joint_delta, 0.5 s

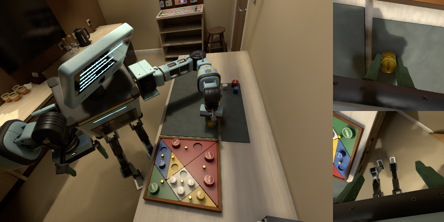R joints 155 35 -89 109 122 -99 78, 413 -129 274, 0 0 -100, 0 -100 0, 110. L joints 116 91 -86 122 89 -87 -16, 380 456 40, 0 0 -100, -72 -69 0, 31. Torso joints 330. Base. Camera 829 62 767, -67 23 -70, 48 86 -17

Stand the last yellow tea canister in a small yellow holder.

R500500500499500500499500 L546431583511567389583491
